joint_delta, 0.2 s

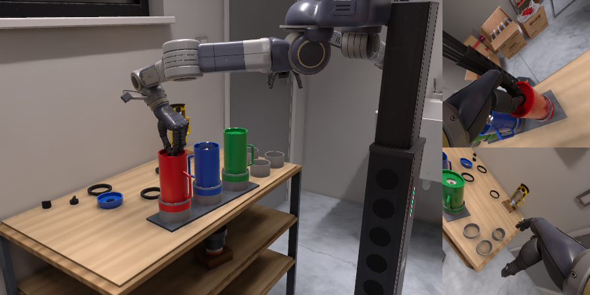R joints 92 77 -75 120 83 -74 3, 393 -311 348, -2 -1 -100, 93 37 -2, 96, tips 15 -12 123, 24 106 124, 6 107 125, -10 40 66, -22 40 59. L joints 41 86 -105 61 106 -111 -160, 444 314 233, -1 1 -100, 100 -2 -1, 0, tips 20 -41 123, 23 -59 126, 6 -52 123, -11 -42 56, -22 -42 51. Torso joints 670. Base. Camera -345 1141 615, 56 -77 -31, -81 -59 -1

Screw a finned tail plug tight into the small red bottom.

R498497494500493503501500t500500500i501501500r500500500l500500500 L500484494496487519491500t504455467i494530484m498520486r500500500l501501501 T502 B500500500
